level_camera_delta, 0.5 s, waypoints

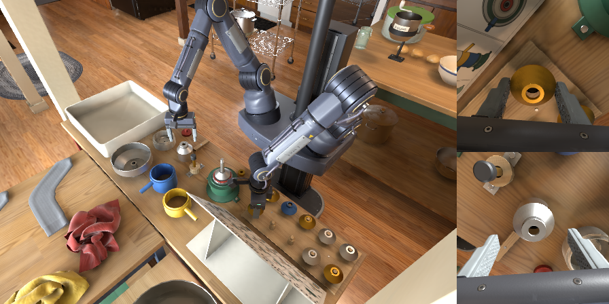R -187 779 825, 0 100 0, -100 0 0, 86. L 97 838 530, 0 100 0, 8 0 100, 56. Base. Camera 1670, 0 72 69, 100 0 0

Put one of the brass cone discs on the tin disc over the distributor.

R500500500 L454385546500500500496 B500500500
